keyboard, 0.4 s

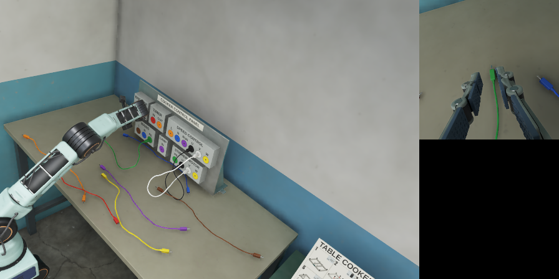R -285 968 1358, -53 71 47, 66 0 75, 26. Base. Camera 1072, 12 57 81, 98 -20 0

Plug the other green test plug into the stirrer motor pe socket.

> a13 f5 w13 q1
